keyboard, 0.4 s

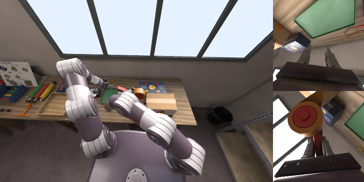R -61 622 461, 55 32 77, -52 86 2, 26. L -248 646 552, 39 82 42, -73 0 68, 47. Base. Head 8 53. Camera 905, 0 80 60, 100 0 0

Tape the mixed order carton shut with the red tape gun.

R> d7 f15 l2 x26
